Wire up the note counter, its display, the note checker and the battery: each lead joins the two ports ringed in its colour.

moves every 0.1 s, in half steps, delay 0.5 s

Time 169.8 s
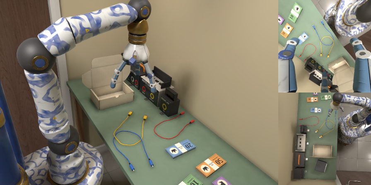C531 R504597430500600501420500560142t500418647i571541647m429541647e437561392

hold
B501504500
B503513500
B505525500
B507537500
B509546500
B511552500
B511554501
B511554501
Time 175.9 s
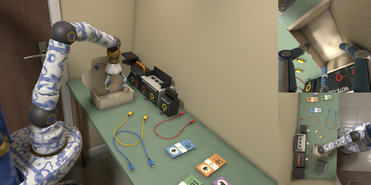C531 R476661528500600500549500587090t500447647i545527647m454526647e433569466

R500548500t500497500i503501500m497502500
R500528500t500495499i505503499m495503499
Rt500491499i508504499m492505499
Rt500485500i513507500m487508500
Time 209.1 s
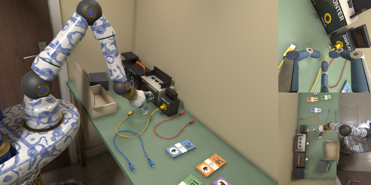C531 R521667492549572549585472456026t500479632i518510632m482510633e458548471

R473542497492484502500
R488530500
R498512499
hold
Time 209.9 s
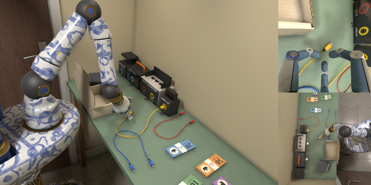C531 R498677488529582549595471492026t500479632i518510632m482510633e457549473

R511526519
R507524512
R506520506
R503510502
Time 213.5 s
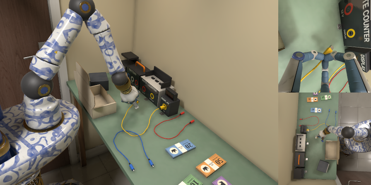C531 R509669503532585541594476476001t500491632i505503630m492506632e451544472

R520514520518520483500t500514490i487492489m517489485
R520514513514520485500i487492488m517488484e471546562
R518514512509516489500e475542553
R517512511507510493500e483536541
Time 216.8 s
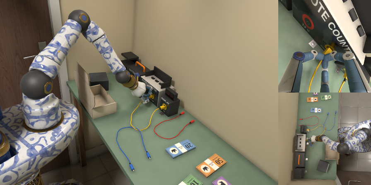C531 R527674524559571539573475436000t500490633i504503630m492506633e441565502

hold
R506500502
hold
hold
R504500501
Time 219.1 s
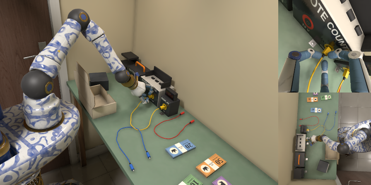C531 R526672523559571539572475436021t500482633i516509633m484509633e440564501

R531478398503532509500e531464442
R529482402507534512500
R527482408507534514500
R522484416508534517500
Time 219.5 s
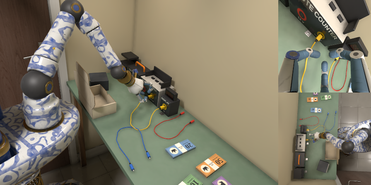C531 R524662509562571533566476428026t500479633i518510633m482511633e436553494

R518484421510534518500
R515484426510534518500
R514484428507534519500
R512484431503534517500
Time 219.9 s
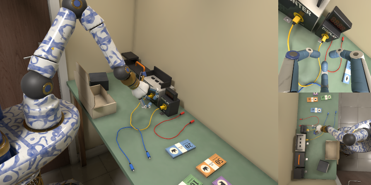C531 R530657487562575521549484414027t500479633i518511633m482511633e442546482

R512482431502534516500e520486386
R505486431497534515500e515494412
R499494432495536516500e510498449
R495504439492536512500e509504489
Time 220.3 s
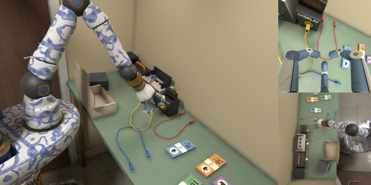C531 R533654469555583511525496403027t500479633i518511633m482511633e449538460

R490514443489536509500
R485520450486534507500
R484526456485536505500
R479532462483536501500
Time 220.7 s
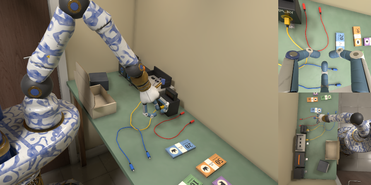C531 R534652455548588499503497400027t500479633i518511633m482511633e452536444

R477534470481534500500
R476536475481534500500
R478538476484536499500
R479540477487536498500
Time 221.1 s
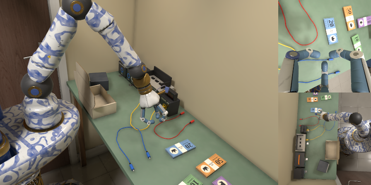C531 R532655443540590480478488403027t500479633i518511633m482511633e454537444

R480540480488536497500
R484540485491536499500
R487540487496532499500
R492542490499524502500
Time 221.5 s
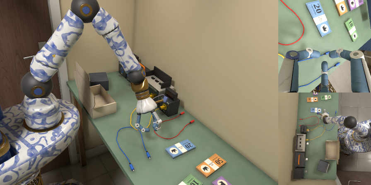C531 R527662436532586460455477414027t500479633i518511633m482511633e458541454

R494540494500514500500
R497526498500506500500
hold
hold
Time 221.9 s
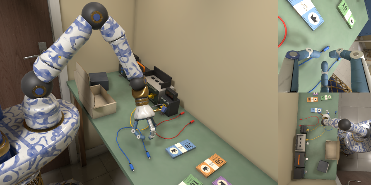C531 R523670432521582447434472430027t500479633i518511633m482511633e465549462

hold
R503510485
R506520473
R505528470
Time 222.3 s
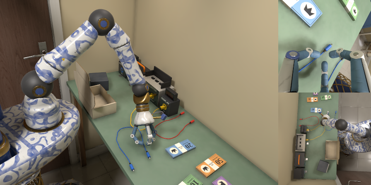C531 R522677431516582445428471437027t500479633i518511633m482511633e470555464

R505528477502500501500
R503524485
R501520491
hold
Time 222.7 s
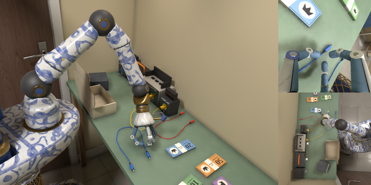C531 R522679428516582445428471437027t500479633i518511633m482511633e472557464

R499508497t500503500i497498499m502498500
Rt500505500i495497499m503497500
Ri495497500
Rt500504500i496498500m503497500
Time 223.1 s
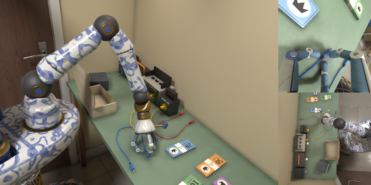C531 R523683425515582445428472437026t500479632i518511633m482511633e475560463

Rt500503500i496498500m503497500
Rt500503501i496498500m503497501
Rt500504501i496498500m503497501
Rt500504500i501500500m503497500
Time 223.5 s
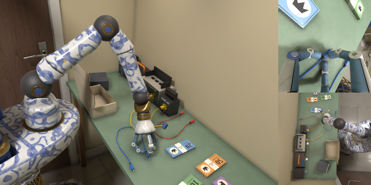C531 R523684425516583446428472437020t500482632i515509632m485510632e475560463

Rt500505500m504497500
Rt500502499i497499499m502498498
Rt500502497i494497497m504496496
R501502498
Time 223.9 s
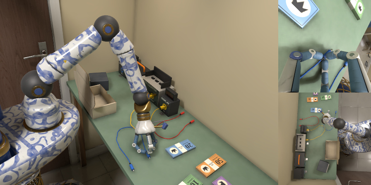C531 R523684424516583446428472437012t500486632i512507632m488508632e475560463

R500496500t500502498
R500484500i498499501m503497498
R500470500m504497497e484480499
R500460500t500503498e480472494
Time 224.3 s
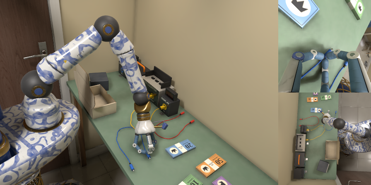C531 R523684424516582445428472437008t500489633i512507632m491507633e475560463

R500458500t500504498i496498498m506496496e479470488
R500470500t500505498i495497497e486480488
Rt500506497i495497496m507495495e494494494
Rt500506496i496498497m508494494
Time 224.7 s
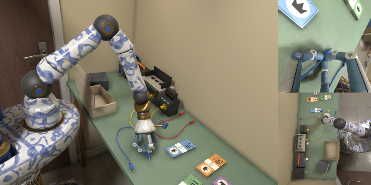C531 R523682424516582445428472437005t500489632i508505630m491506632e475559463

Rt500507496i495497497
R500498500500498500500i495497497m509493493
R504482512500492500500t500508495i494496496m510493492
R508462527500484500500i493496495m511492491
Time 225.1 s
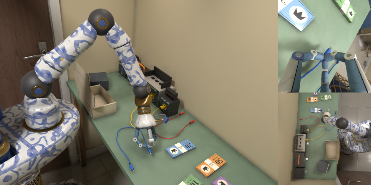C531 R523675424516582445428472437002t500490632i506503629m492506632e470554461

R511440541500476500500t500509494m512492491
R515426550501468503500i492495494m512491490
R518418557504464505500
R518414560507464504500t500510493i491495494m513491489
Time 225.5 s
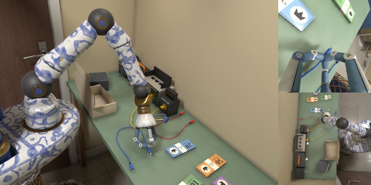C531 R523675425516582446429472436001t500491632i505503629m492506632e470554461

R520412561507462504500t500512492i490494492m515490487
R520412561507462504500t500512491i489494491
R520412561508462505500t500513490i488493490m516489485
R518412560508462505500m517488485
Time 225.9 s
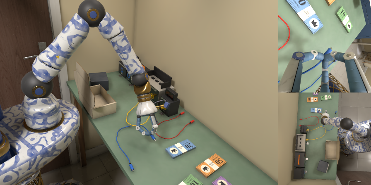C531 R526662434525583450443471423001t500491633i505503629m492506633e463546459

R516412563508462503500t500514490i487492489m518488484
R512412565506462502500
R507414567506462499500
R504416567504462498500
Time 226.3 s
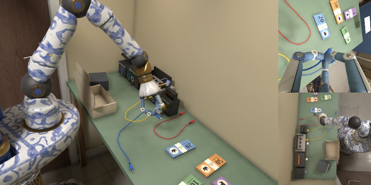C531 R531641449535587465470475408001t500491633i505503630m492506633e449535450

R499416571503462495500
R498418573502462494500
R493418572500462493500
R492420571498462492500
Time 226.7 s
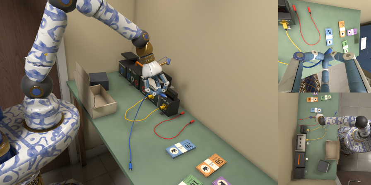C531 R533623463542589480497479402000t500491633i505503630m492506634e441531446

R490422573497462491500
R490422573496462492500
R492420574496462492500
R493422572497464493500
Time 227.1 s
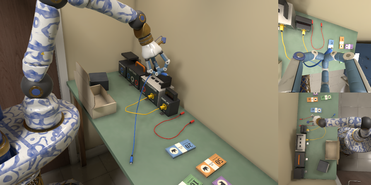C531 R533608477548587492520480404000t500491633i505503630m492506634e435529444

R492426567497466493500
R493432562498466496500
R495440554499470497500
R498452544501478498500
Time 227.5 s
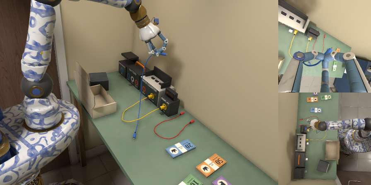C531 R531591492554584503544475414000t500491633i505503630m492506634e431528444

R498472525500488500500
hold
hold
hold
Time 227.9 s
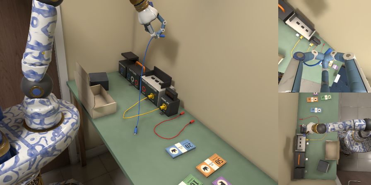C531 R530575507555582515563472428000t500491633i505503630m492506634e432528446

hold
hold
hold
hold
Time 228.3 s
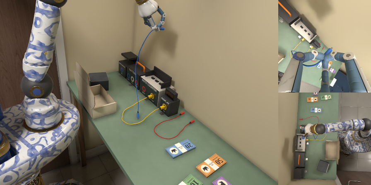C531 R530571511553582519569471433000t500491633i505503630m492506634e434529447

hold
hold
hold
hold
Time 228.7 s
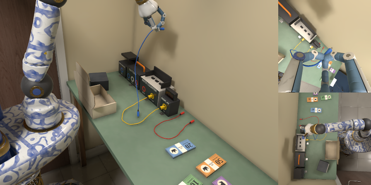C531 R530571511553582520569472433000t500491633i505503630m492506634e434529447

hold
hold
hold
R488496521
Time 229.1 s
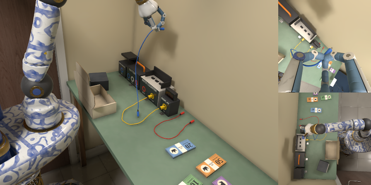C531 R530571511553582520568472433000t500491633i505503630m492506634e434529447

R476492544501498498500
R463488567503498499500
R456486578t500513490i488493490m516489485
R451486590503498499500t500511492i491494493m514490488
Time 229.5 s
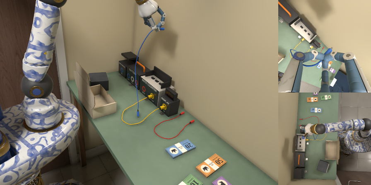C531 R530571511553582520568472433000t500491633i505503630m492506634e434529447

R446484596503498499500
R445490598504498501500
R444498600504498501500
R446514596506498499500
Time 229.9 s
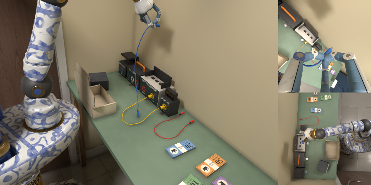C531 R523569523553582521569472433000t500491633i505503630m492506634e435530451

R446528594506498499500
R447544587506498499500
R451558582507498497500
R455570576508496498500
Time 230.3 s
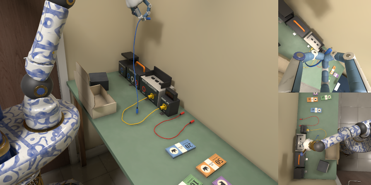C531 R513567541553582523570473433000t500491633i505503630m492506634e437532457

R458578568508496498500i490494492m514490487
R460582565508496498500t500513490i488493490m516489485e491514535
R461586563507496500500t500514489i487492488m518488483
R462588558507496500500i486492488
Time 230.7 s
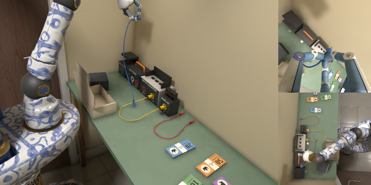C531 R501575563554580526570475433000t500491633i505503630m492506634e439537470

R463592552507496500500
R466596545507496500500
R468600538507496500500
R471604529508496503500
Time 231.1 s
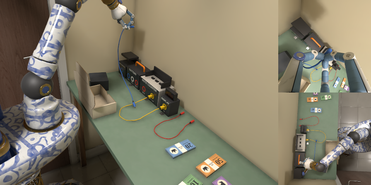C531 R493590575554578531571477433000t500491633i505503630m492506634e438540476

R473606523508496503500
R477608516508494505500
R477610513507494507500e492526533
R479610510507496507500
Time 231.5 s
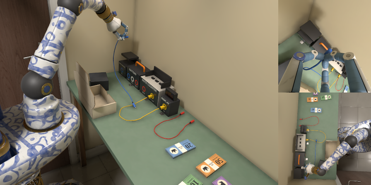C531 R486610586554576536572480434000t500491633i505503630m492506634e437545484

R478608512507496507500
R477608513507496507500
R476606518507496507500
R476596522508496505500
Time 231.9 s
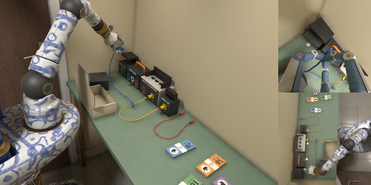C531 R480635591550576542575487435000t500491633i505503630m492506634e437552492

R477582523507496504500
R479562525
R484544525
R492522516t500513490i488493490m517489485
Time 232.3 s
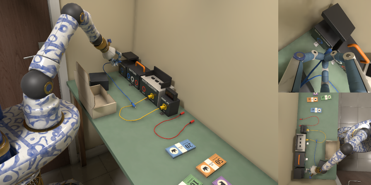C531 R476655594546576547577493437000t500491633i505503630m492506634e435558499

Rt500511492i491494493m514490488
hold
hold
R510502507502500497500
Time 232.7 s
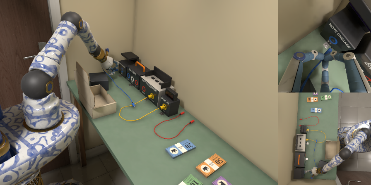C531 R471673600543575550578497438000t500491633i505503630m492506634e431571509

R518504512
R519506515504502498500
R520504513504502498500
R514502512
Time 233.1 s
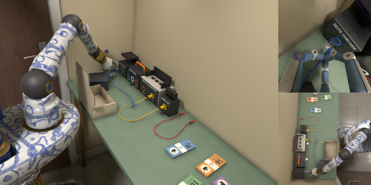C531 R470673600543575550578497438000t500491634i505503630m492506634e430572510

R514498507501500498500
R511498505
R510498507
R512500508
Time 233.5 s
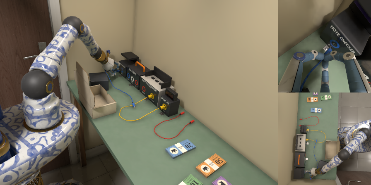C531 R474674603545573551578497437000t500491634i505503630m492506634e431574511

R514498507
R513498506t500512491i489493491m516489486
Rt500514489i488492489m517489484
Rt500515488i486492488m519488482
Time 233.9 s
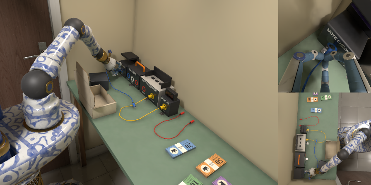C531 R476674605545573552578496437000t500491634i505503630m492506634e433577511

hold
R511500502
R514500504
R517500507
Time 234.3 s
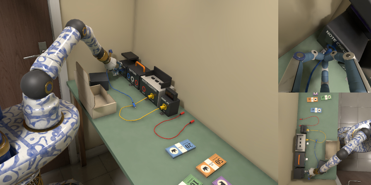C531 R477674606545573552578496438000t500491634i505503630m492506634e434578511

R521500509
R524500511
R522498510
R526500512
R526500512
R524500511
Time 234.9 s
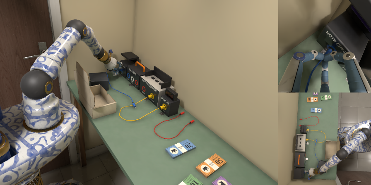C531 R477674606545573552578496438000t500491634i504503630m492506634e435578511

R516500505
R509500501
R507500500501502498500
hold
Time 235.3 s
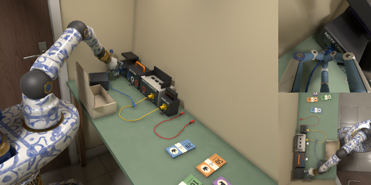C531 R478674606545573552578496438001t500491633i503503630m491506633e436579511

hold
R507502500e493502503
R506502499t500515489i488492489m520488483
Rt500510492i493495493m514491488
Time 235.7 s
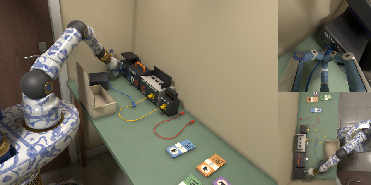C531 R478674606545573552578496438001t500491633i503503630m491506633e436578511

Rt500500497i503501499m504497495
Rt500494499i510505502m496502498
Rt500493500i510505503m494503499
Rt500493501i509505504m493504501
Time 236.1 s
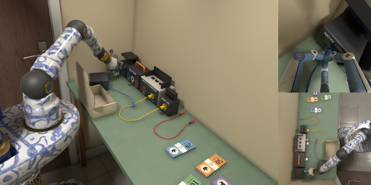C531 R478674606545572552578496437000t500491633i504503630m491506634e434578512

Rt500497500m496502501
Ri505503502m499500500
Ri506503503
hold
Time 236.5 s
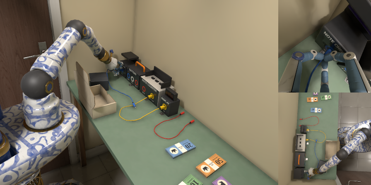C531 R479674606546572552578496437004t500489632i506504629m491505632e434578512

Ri506503503
Ri506503503
Ri507503503
R499494497t500497500i510505503m498502500
R491480492t500496500i512506503m497502500
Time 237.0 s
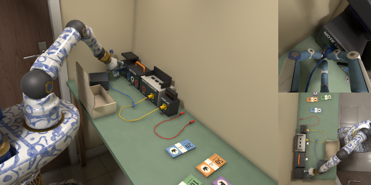C531 R478675606546572552578496437016t500483632i512507631m485508632e434578512

R482464483500502500500i512506502
R482456469497512501500
R490456457494526501500i500500499
R505464448493534500500i495498499
R521476442492538502500i494497499
R532486440492540502500
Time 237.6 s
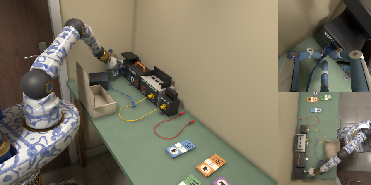C531 R477672605546572552577496437026t500480632i520511634m483510632e433577511

R540492440491540503500
R541496441491540503500
R541498441491540503500
R540498440491540503500
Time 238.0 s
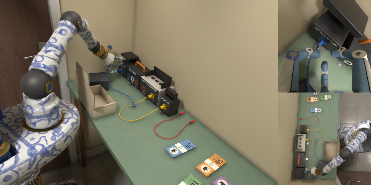C531 R478664594555574538562494422028t500479632i520512633m482510632e430567507

R538500439492540504500
R533502438492538504500
R530504436492538504500
R527504434492540504500e510508499
